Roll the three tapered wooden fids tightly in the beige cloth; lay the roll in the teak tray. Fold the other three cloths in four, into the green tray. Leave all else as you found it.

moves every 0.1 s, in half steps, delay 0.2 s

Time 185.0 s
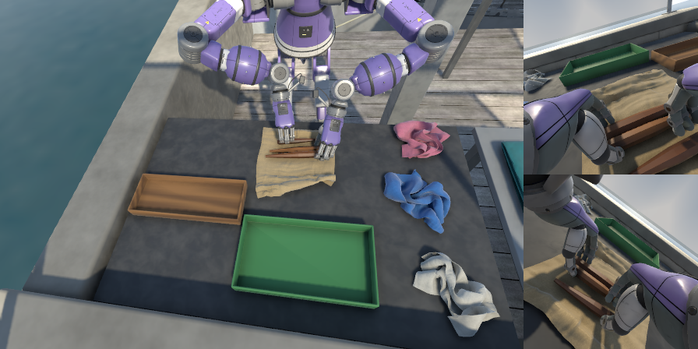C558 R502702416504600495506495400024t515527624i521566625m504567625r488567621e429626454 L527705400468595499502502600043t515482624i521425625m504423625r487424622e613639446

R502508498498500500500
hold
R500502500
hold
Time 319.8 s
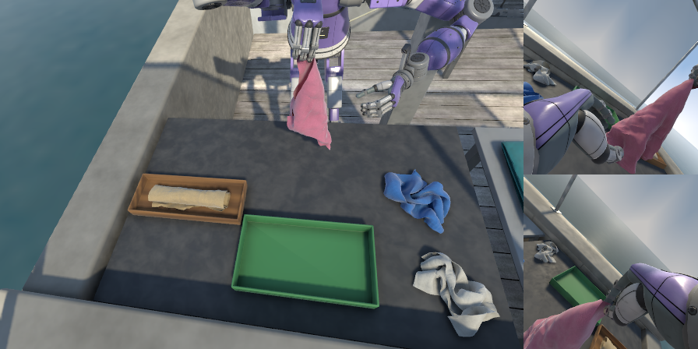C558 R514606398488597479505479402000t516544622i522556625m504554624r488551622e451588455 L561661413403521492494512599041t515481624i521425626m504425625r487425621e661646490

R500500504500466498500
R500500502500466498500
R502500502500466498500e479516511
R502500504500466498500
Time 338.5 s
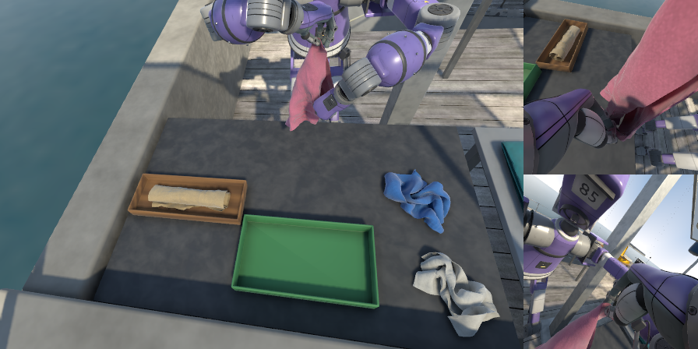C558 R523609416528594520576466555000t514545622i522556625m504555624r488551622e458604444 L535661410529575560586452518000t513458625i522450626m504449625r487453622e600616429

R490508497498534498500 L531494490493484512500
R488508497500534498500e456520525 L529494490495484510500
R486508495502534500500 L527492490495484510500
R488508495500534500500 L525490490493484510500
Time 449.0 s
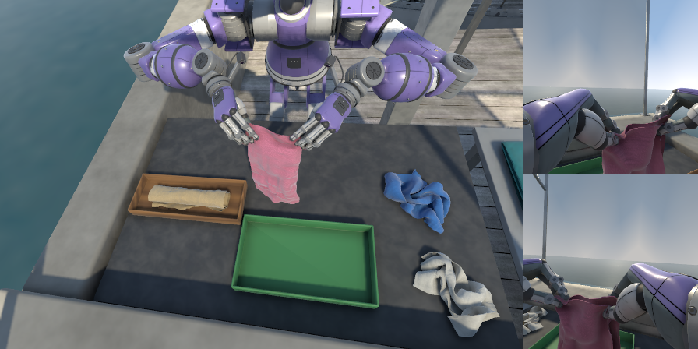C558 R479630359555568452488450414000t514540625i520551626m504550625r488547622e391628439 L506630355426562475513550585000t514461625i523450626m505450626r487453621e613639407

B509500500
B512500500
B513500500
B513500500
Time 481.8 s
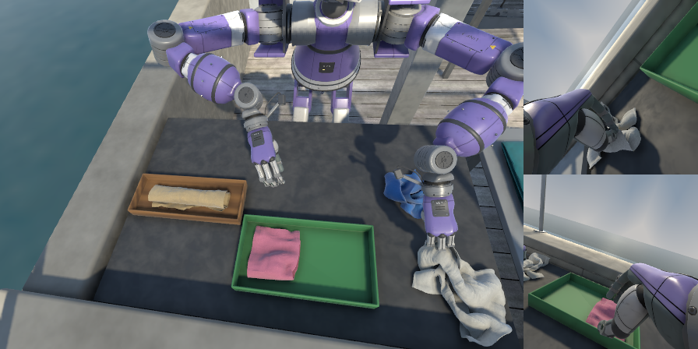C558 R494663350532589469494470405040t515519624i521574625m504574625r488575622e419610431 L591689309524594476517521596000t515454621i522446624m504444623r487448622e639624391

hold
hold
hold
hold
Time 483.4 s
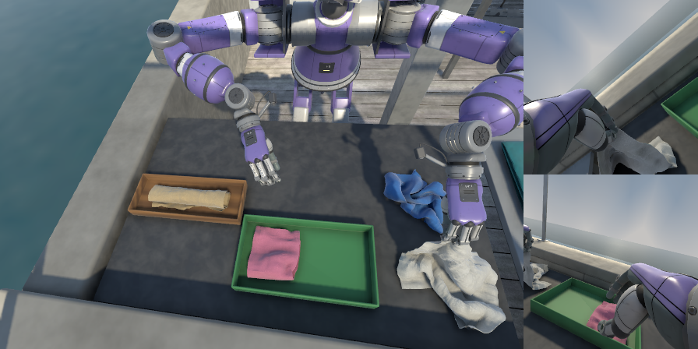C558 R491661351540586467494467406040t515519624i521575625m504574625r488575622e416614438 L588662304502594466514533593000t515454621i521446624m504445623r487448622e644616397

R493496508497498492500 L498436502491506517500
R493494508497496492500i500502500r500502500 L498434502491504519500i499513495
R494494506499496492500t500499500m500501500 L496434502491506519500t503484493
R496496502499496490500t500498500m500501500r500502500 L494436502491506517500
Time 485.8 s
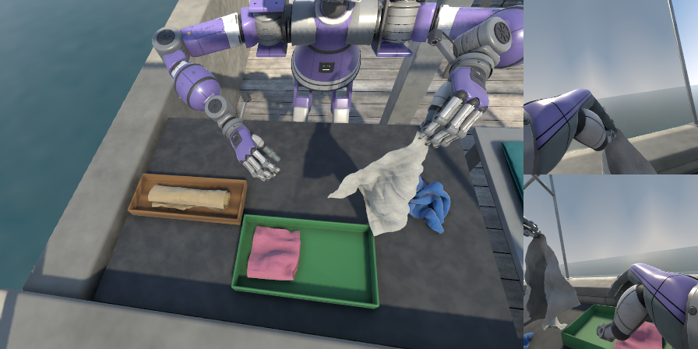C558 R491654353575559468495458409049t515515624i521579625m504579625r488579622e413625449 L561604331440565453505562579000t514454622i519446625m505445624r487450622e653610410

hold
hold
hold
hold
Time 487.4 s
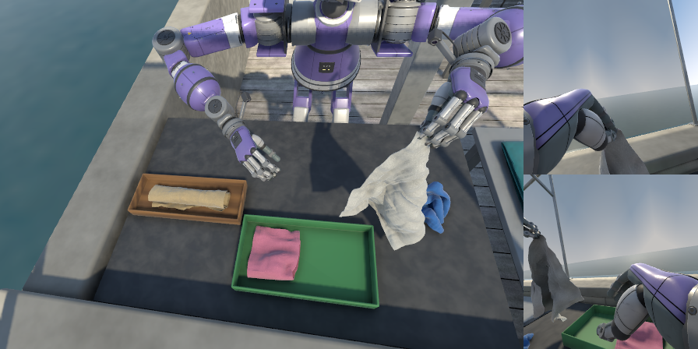C558 R491654353575558468495458410049t515515624i521579625m504579625r488579622e413625449 L561604331440565453505561579000t514454622i519446625m505445624r487450622e653610410

hold
hold
hold
hold
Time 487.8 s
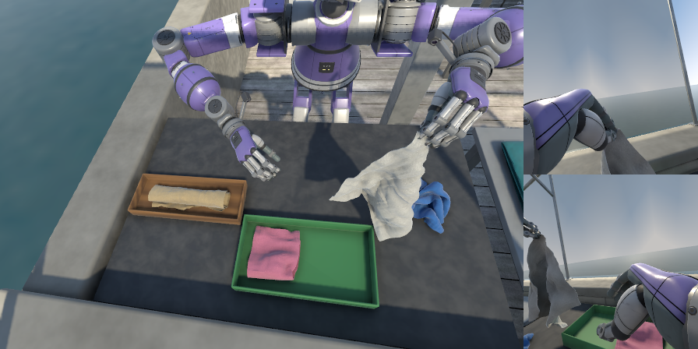C558 R491654353575558468495458410049t515515624i521579625m504579625r488579622e413625449 L561604331440565453505561579000t514454622i519446625m505445624r487450622e653610410

hold
hold
hold
hold
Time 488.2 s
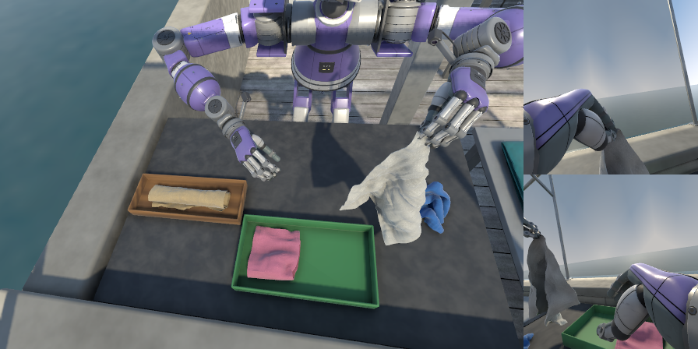C558 R491654353575558468495458410049t515515624i521579625m504579625r488579622e413625449 L561604331440565453505561579000t514454622i519446625m505445624r487450622e653610410

hold
hold
hold
hold
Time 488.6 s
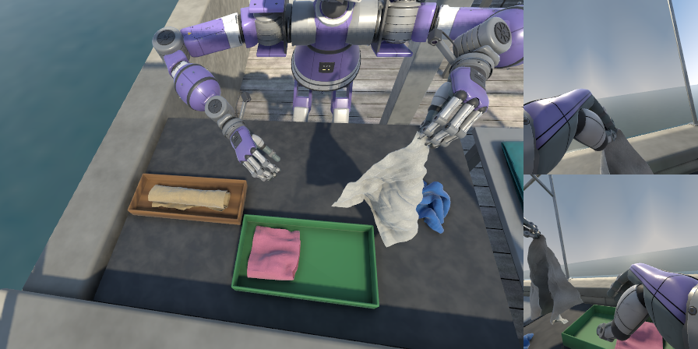C558 R491654353575558468495458410049t515515624i521579625m504579625r488579622e413625449 L561604331440565453505561579000t514454622i519446625m505445624r487450622e653610410

hold
hold
hold
hold
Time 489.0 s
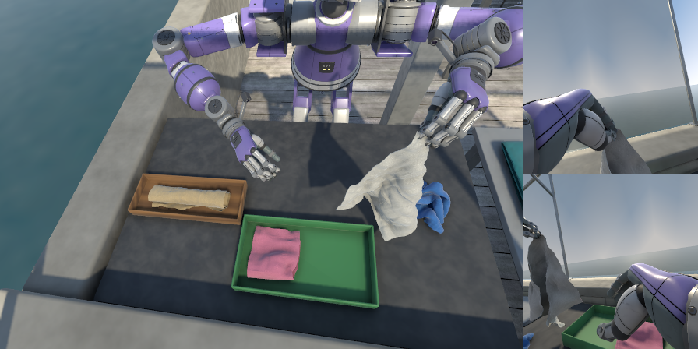C558 R491654353575558468495458410049t515515624i521579625m504579625r488579622e413625449 L561604331440565453505561579000t514454622i519446625m505445624r487450622e653610410

hold
hold
hold
hold
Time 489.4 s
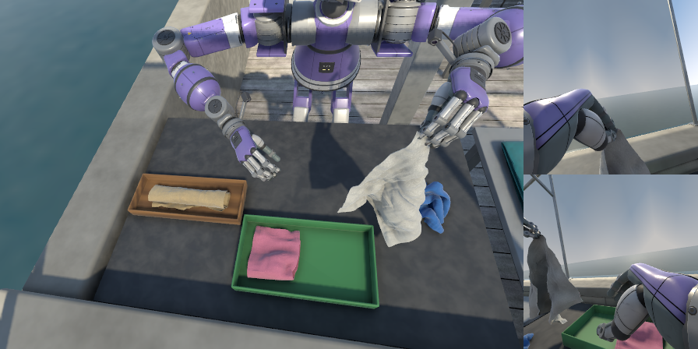C558 R491654353575558468495458410049t515515624i521579625m504579625r488579622e413625449 L561604331440565453505561579000t514454622i519446625m505445624r487450622e653610410

hold
hold
hold
hold
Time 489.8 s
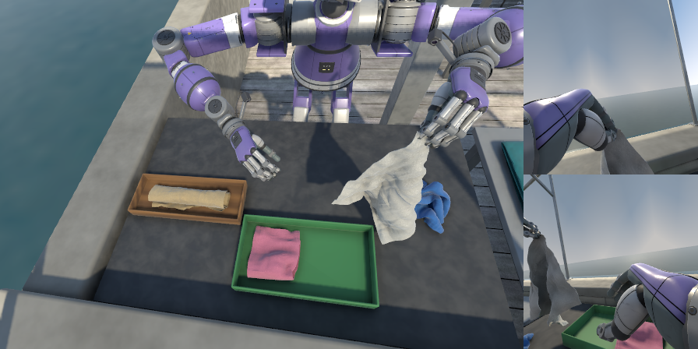C558 R491654353575558468495458410049t515515624i521579625m504579625r488579622e413625449 L561604331440565453505561579000t514454622i519446625m505445624r487450622e653610410

hold
hold
hold
hold
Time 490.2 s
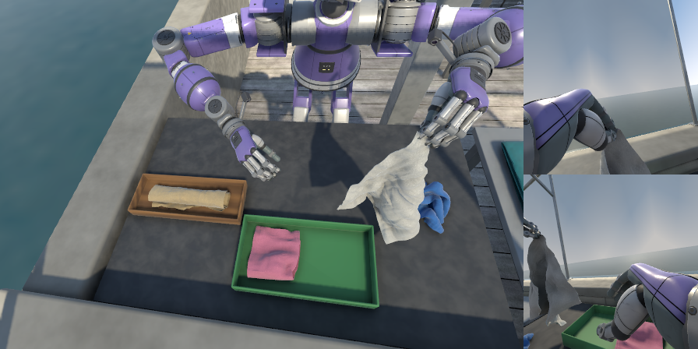C558 R491654353575558468495458410049t515515624i521579625m504579625r488579622e413625449 L561604331440565453505561579000t514454622i519446625m505445624r487450622e653610410

hold
hold
hold
hold
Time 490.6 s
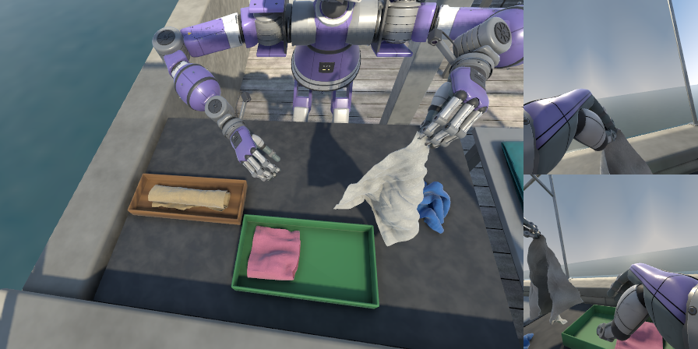C558 R491654353575558468495458410049t515515624i521579625m504579625r488579622e413625449 L561604331440565453505561579000t514454622i519446625m505445624r487450622e653610410

hold
hold
hold
hold
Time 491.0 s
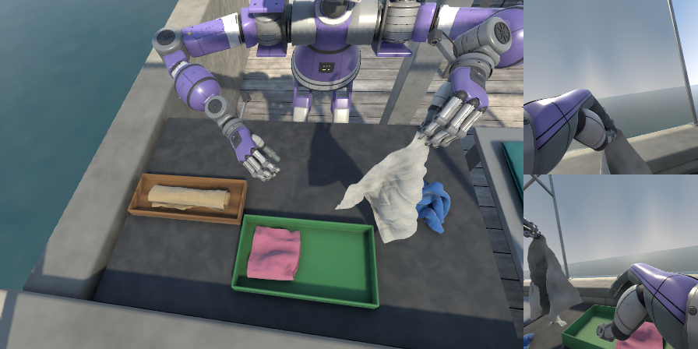C558 R491654353575558468495458410049t515515624i521579625m504579625r488579622e413625449 L561604331440565453505561579000t514454622i519446625m505445624r487450622e653610410

hold
hold
hold
hold
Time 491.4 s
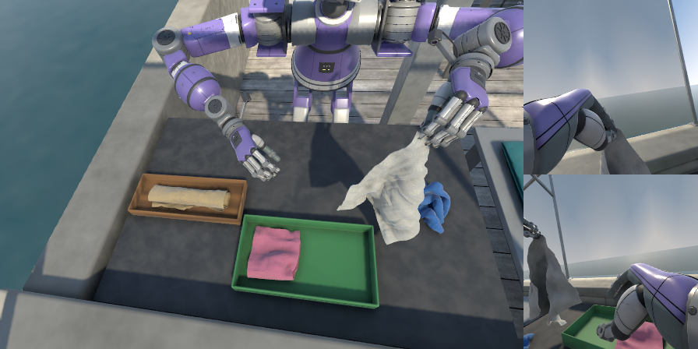C558 R491654353575558468495458410049t515515624i521579625m504579625r488579622e413625449 L561604331440565453505561579000t514454622i519446625m505445624r487450622e653610410

hold
hold
hold
hold
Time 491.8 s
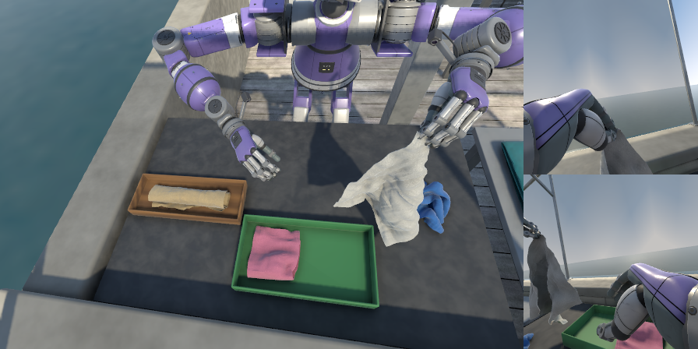C558 R491654353575558468495458410049t515515624i521579625m504579625r488579622e413625449 L561604331440565453505561579000t514454622i519446625m505445624r487450622e653610410

hold
hold
hold
hold
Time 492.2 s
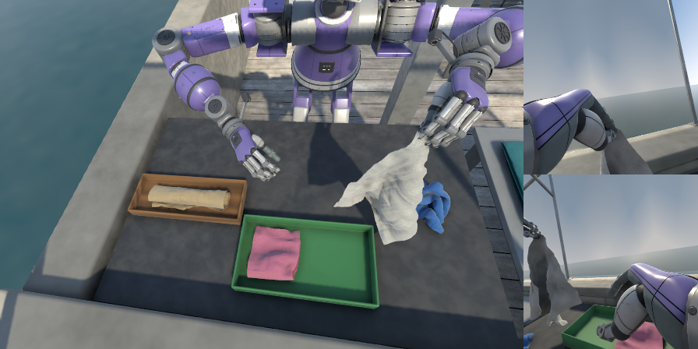C558 R491654353575558468495458410049t515515624i521579625m504579625r488579622e413625449 L561604331440565453505561579000t514454622i519446625m505445624r487450622e653610410

hold
hold
hold
hold
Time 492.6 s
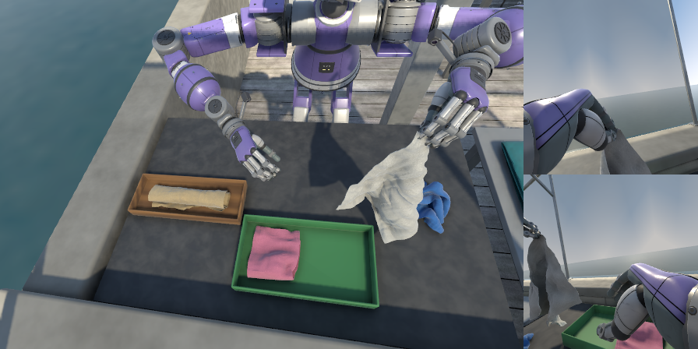C558 R491654353575558468495458410049t515515624i521579625m504579625r488579622e413625449 L561604331440565453505561579000t514454622i519446625m505445624r487450622e653610410

hold
hold
hold
hold
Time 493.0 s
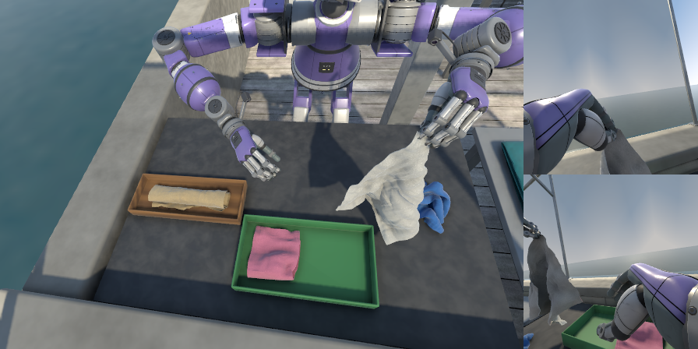C558 R491654353575558468495458410049t515515624i521579625m504579625r488579622e413625449 L561604331440565453505561579000t514454622i519446625m505445624r487450622e653610410

hold
hold
hold
hold
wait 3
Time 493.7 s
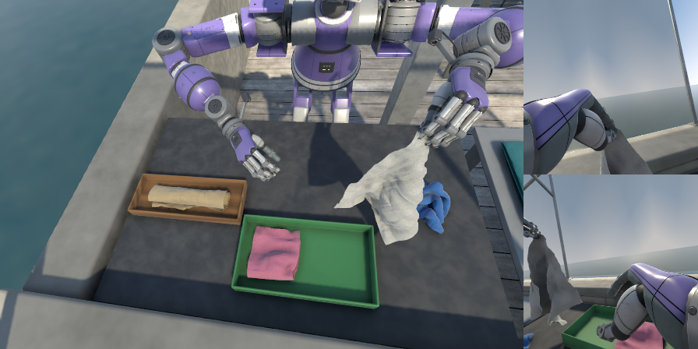C558 R491654353575558468495458410049t515515624i521579625m504579625r488579622e413625449 L561604331440565453505561579000t514454622i519446625m505445624r487450622e653610410

R507502486504496496500
R516504471509492491500
R525506458511490487500
R529508452513488483500
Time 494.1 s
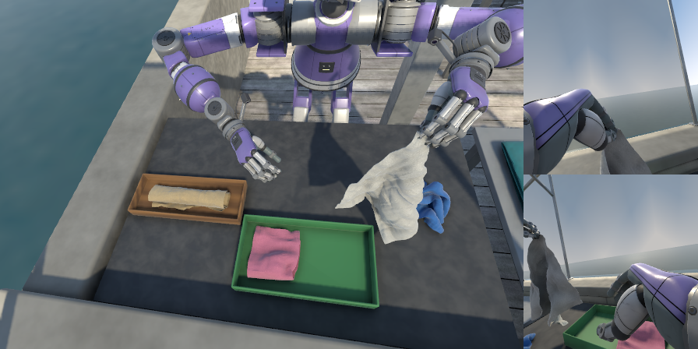C558 R492654351577557471496460409049t515515624i521579625m504579625r488579622e413625448 L561604331440565453505562579000t514454622i519446625m505445624r487450622e653610410

R534508448515486483500
R536510450515486483500
R537510453515488483500
R539510455515488483500
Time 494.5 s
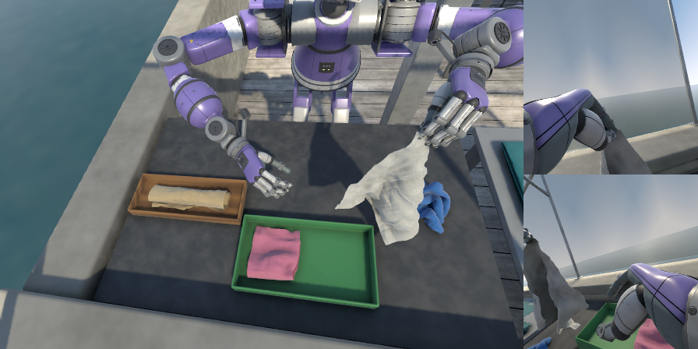C558 R499656341585550484500469405049t515515624i521579625m504579625r488579622e417623434 L561604331440565453505561579000t514454622i519446625m505445624r487450622e653610410

R541510457513490485500
R545510459513490485500
R547512461511490487500e542520445
R545512465511490487500
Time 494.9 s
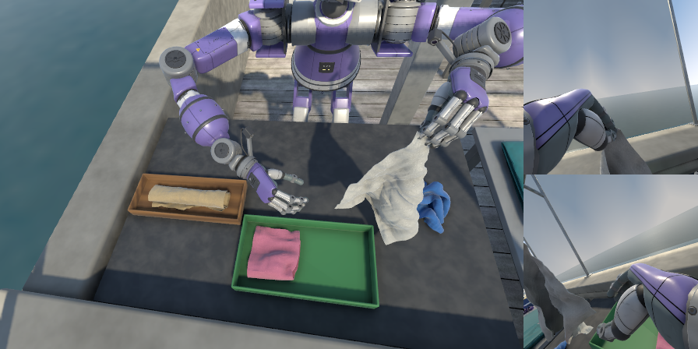C558 R508658332592540497506479402049t515515624i521579625m504579625r488579622e425623419 L561604331440565453505561579000t514454622i519446625m505445624r487450622e653610410

R536510474509492489500
R523504484504496494500
R513502493
hold
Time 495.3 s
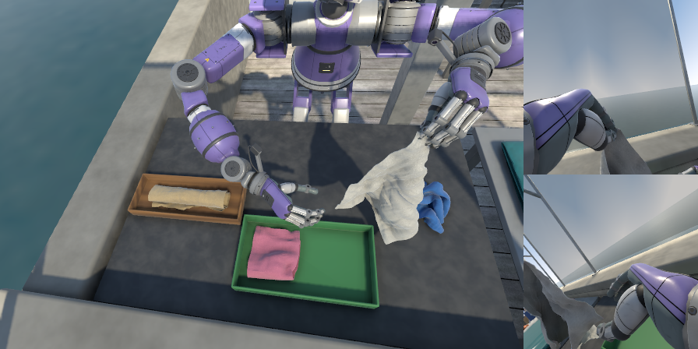C558 R516659326595531506511485402049t515515624i521579625m504579625r488580622e433626408 L561604331440565453505561579000t514454622i519446625m505445624r487450622e653610410

hold
hold
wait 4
R508504499t500502500i500499500m500499500r500499500
R516506499i500498500m500497500r500498500
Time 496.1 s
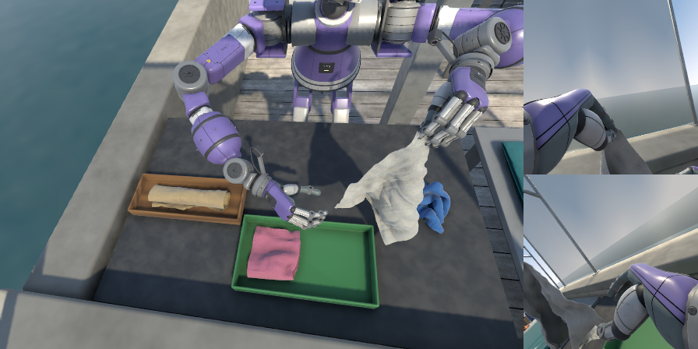C558 R517659325595531506511486402049t515515624i521579625m504579625r488580622e435627407 L561604331440565453505561579000t514454622i519446625m505445624r487450622e653610410

R526510500t500506500i500497500m500498500
R532510502t500502500i500498500m500498500r500498500
R534512502t500504500i500498500m500498500r500497500
R534512502t501510498i500494499m500496499r500496500
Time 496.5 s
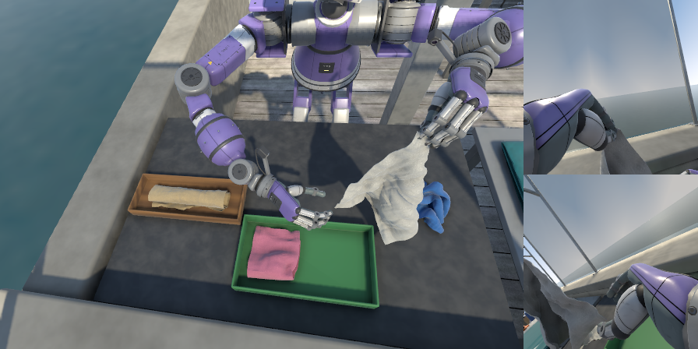C558 R520661325595531506511486402045t515517624i521577625m504577625r488578622e436628406 L561604331440565453505561579000t514454622i519446625m505445624r487450622e653610410

R536512501t500499500i500499500m500499500
R532510500t500506499i500496499m500497499r500497500
R524508500t499497501i500500501m500499501
R516506501t500504500i500497500m500499500
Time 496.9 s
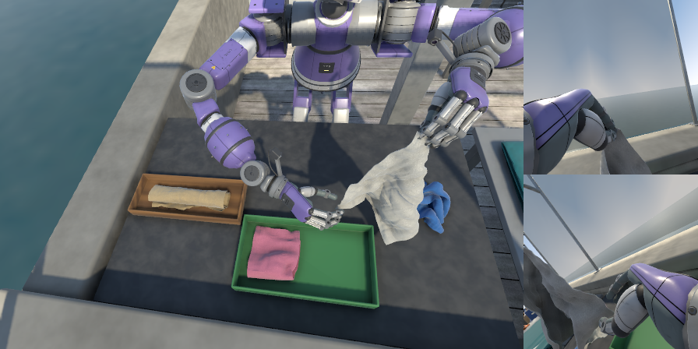C558 R529663325595531507511486402036t515522624i521573625m504574625r488574622e439631404 L561604331440565453505561579000t514454622i519446625m505445624r487450622e653610410

R508502501t501512497i500493499m500496499
Rt500498500i499500500m500499500
Ri500502501
Ri500504501
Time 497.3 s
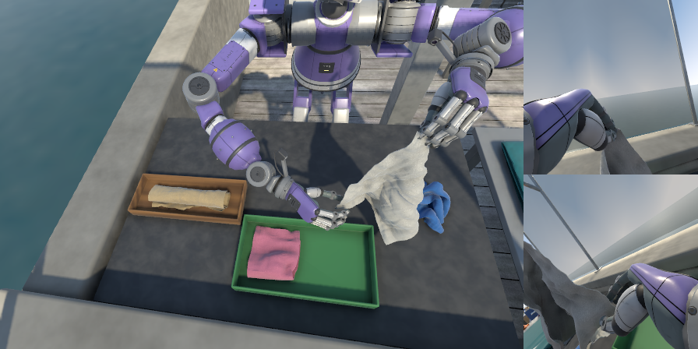C558 R532664325595531506511486402030t515526624i521570625m504573625r488573622e441633403 L561604331440565453505561579000t514454622i519446625m505445624r487450622e653610410

Rt500500501i500498500m500498500r500497500
Rt500504501i500494500m500495500r500495500
Rr500495500
Rt500505500i500495500m500495500r500495500
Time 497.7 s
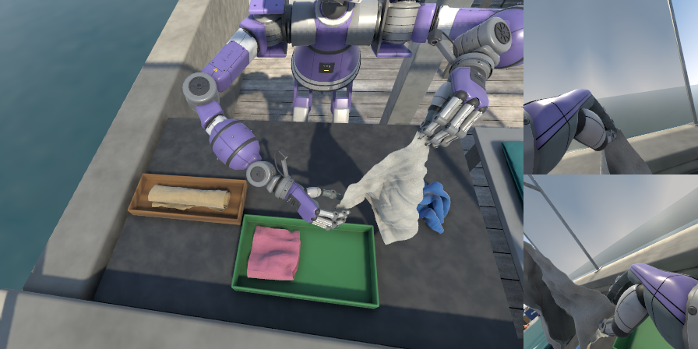C558 R532664326595531506511486402033t515523624i521570625m504571625r488571622e441633403 L561604331440565453505561579000t514454622i519446625m505445624r487450622e653610410

Rt500506500i500494500m500495500r500495500
Ri500494500m500495500r500495500
Rt500505500i500494500m500495500r500495500
Rt500505500i500494500m500495500r500495500
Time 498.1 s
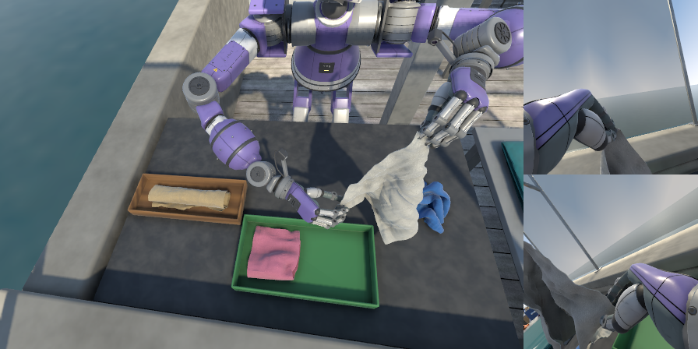C558 R532664326595531506511486402020t515529625i521563626m504564625r488565622e441633403 L561604331440565453505561579000t514454622i519446625m505445624r487450622e653610410

Rt500505500i500494500m500495500r500495500
Rt500505500i500494500m500495500r500494500
Rt500505500i500494500m500495500r500494500
Rt500506500m500495500r500494500
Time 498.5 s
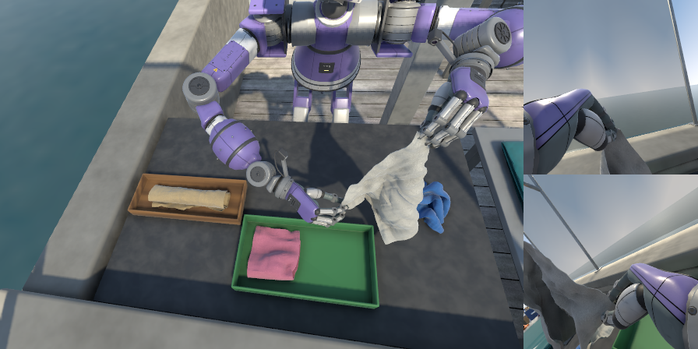C558 R532664326595531506511486402007t515535625i521556626m504558625r488559622e441633403 L561604331440565453505561579000t514454622i519446625m505445624r487450622e653610410

Rt500506500i500495499m500495500r500494500
Rt500507500i500494498m500495500r500494500
Rt500508499m500494500r500495500
Ri500496499m500497500
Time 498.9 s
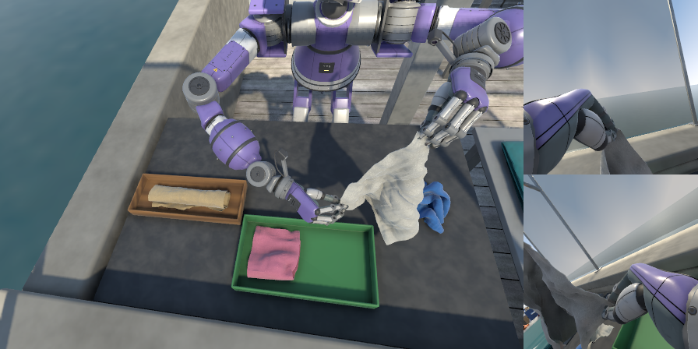C558 R532664326595531506511486402000t515539625i521553626m504552626r487551622e441633403 L561604331440565453505561579000t514454622i519446625m505445624r487450622e653610410

Rt501514495i499490497m500497498
Rt502523490i498485494m501494496
Rt503530486i497481491m501492495
hold
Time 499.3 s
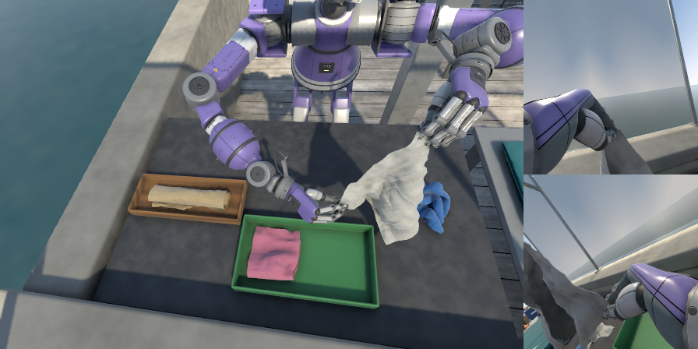C558 R532664326595531506511486402000t515541626i522552626m504550626r488547622e441633403 L561604331440565453505561579000t514454622i519446625m505445624r487450622e653610410

Ri497482492
hold
hold
hold
hold
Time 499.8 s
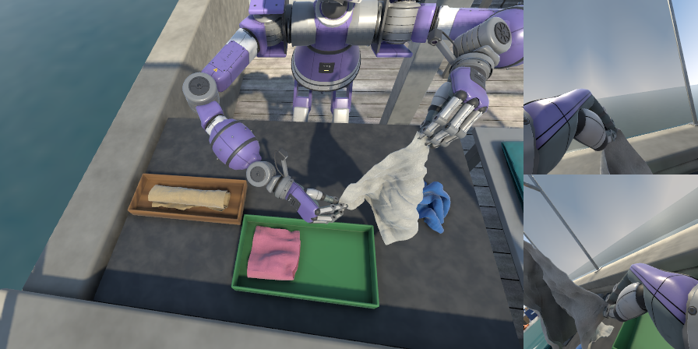C558 R532664326595531506511486402000t514542625i520551626m504550625r488547622e441633403 L561604331440565453505561579000t514454622i519446625m505445624r487450622e653610410

hold
hold
R486492501498502504500 L498500496500502500500
R470482504495506508500 L499500490
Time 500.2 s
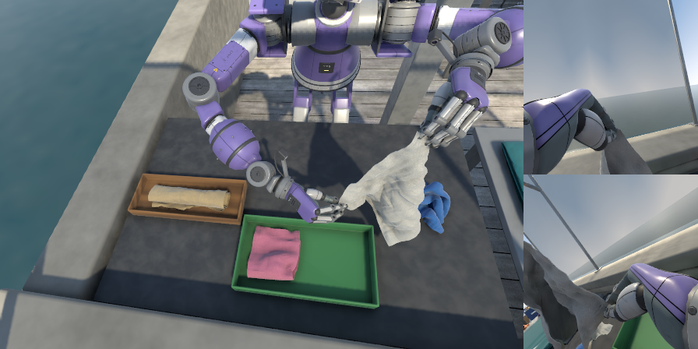C558 R532664326595531506511486402000t514542625i520551626m504550625r488547622e441633403 L561604331440565453505561579000t514454622i519446625m505445624r487450622e653610410

R454472505491508511500 L497502486500502500500
R448466504489508515500 L497502484502504500500
R446460504489510519500 L499504486
R447458506488512521500 L501504488502502500500
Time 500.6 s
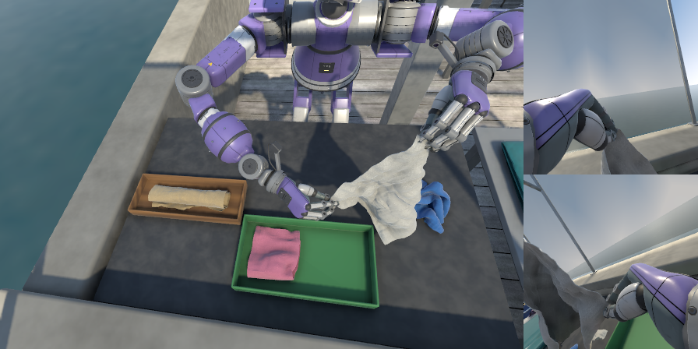C558 R524660326593537501508482402000t514542625i520551626m504550625r488547622e436630406 L560604329439565454506561579000t514454622i519446625m505445624r487450622e652610409

R449454506488514521500 L500504494
R451452509486514523500 L498504498
R455452511486514523500 L500506498502500500500
R457450515486514525500 L500508498
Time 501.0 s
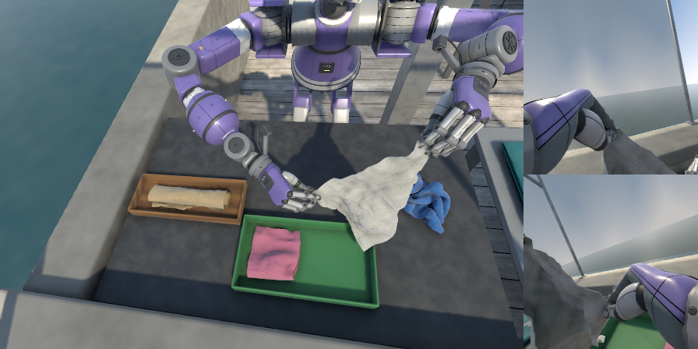C558 R513652327585551488502474403000t514542625i520551626m504549625r488547622e429618413 L560605327439566456508560579000t514454622i519446625m505445624r487450622e652610408

R463448517488514525500 L500508500502500498500
R465446520488514525500 L500510500502500496500
R469446520488516525500 L500510500502500496500
R473446518488516525500 L500512500502500496500
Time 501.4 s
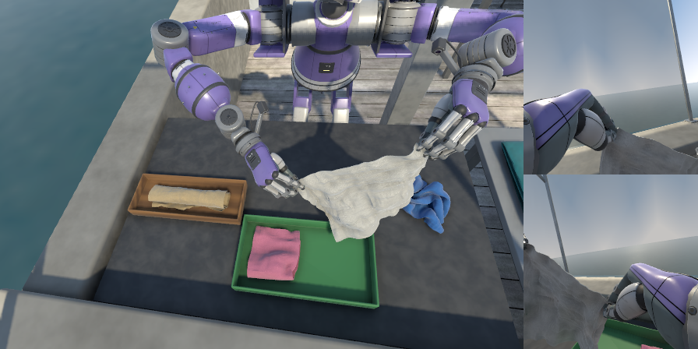C558 R504641330573564474497465406000t514542625i520551626m504549625r488547622e425605421 L560607327439567457508559580000t514454622i519446625m505445624r487450622e651610408

R481448517488516527500e506444532 L500514500504500496500
R485448515488518527500e508452529 L500514500
R487448513490520527500e510458523 L500516500502500496500
R489450511492520526500e511466517 L500518500502500496500
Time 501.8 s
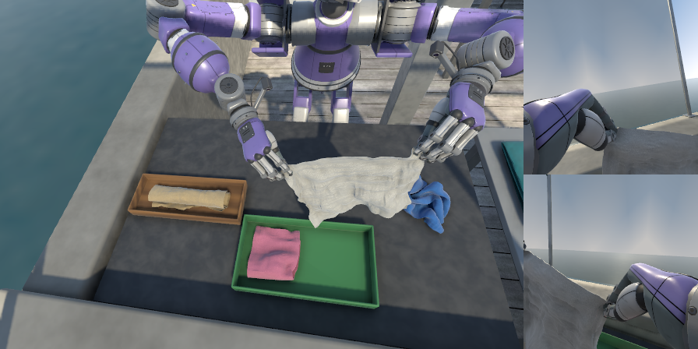C558 R498630333555573460494456411000t514542625i520551626m504549625r488547622e426591430 L560610327441569459510557582000t514454622i519446625m505445624r487450622e651610408

R495450512492520526500e509478509 L500516500502500496500
R497454512492520526500e508486503 L500518500502498496500
R497466508495516520500e508490497 L500514500502498496500
R500476504495510514500e506490496 L500508500
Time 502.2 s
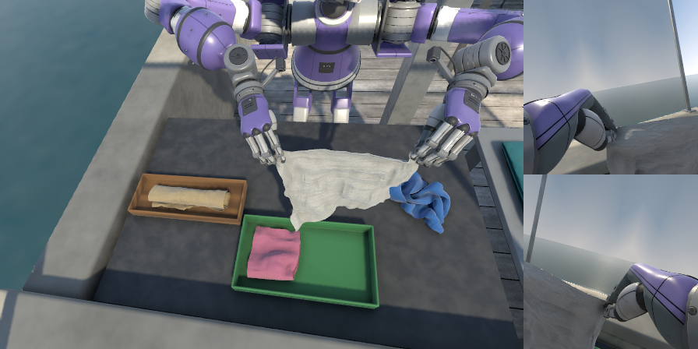C558 R495621335536578449490449414000t514542625i520551626m504549625r488547622e428584434 L560613327442571460511555582000t514454622i519446625m505445624r487450622e651611407

R500488502e504496496
R500496500500502502500 L500502500
hold
hold
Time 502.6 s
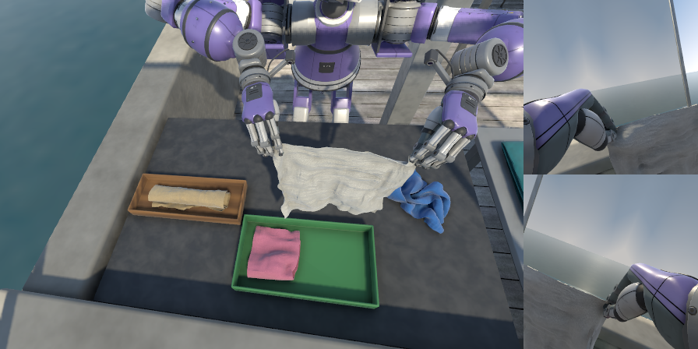C558 R494615336523580444489445417000t514542625i520551626m504549625r488547622e429582433 L560615327444573460511555583000t514454622i519446625m505445624r487450622e651611407

hold
hold
hold
hold
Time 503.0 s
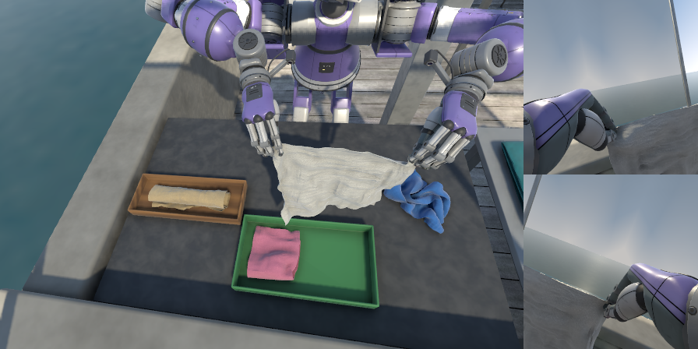C558 R494615336523580444488446417000t514542625i520551626m504549625r488547622e429582433 L560615327444573460511554583000t514454622i519446625m505445624r487450622e651611407

hold
hold
hold
hold
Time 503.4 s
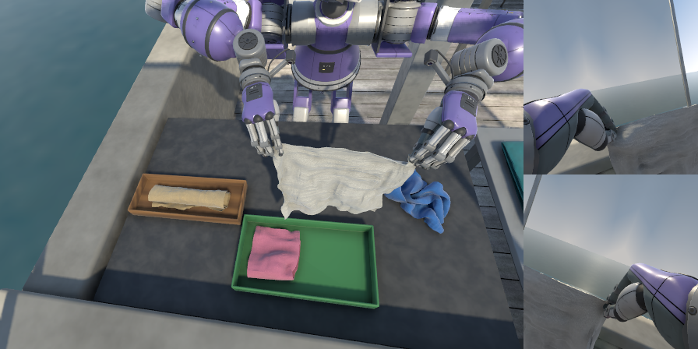C558 R494615336523580444488446417000t514542625i520551626m504549625r488547622e429582433 L560615327444573460511554583000t514454622i519446625m505445624r487450622e651611407

hold
hold
hold
hold
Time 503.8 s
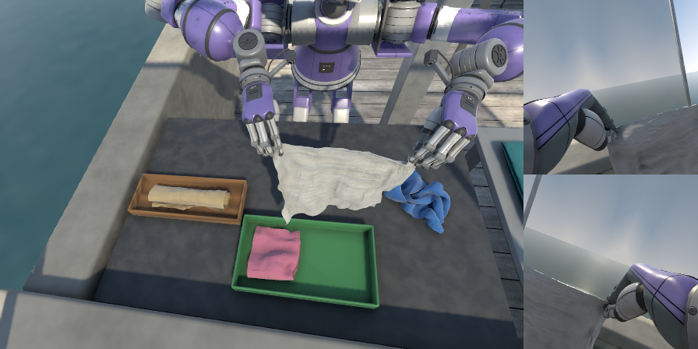C558 R494615336523580444488446417000t514542625i520551626m504549625r488547622e429582433 L560615327444573460511554583000t514454622i519446625m505445624r487450622e651611407

hold
hold
hold
hold
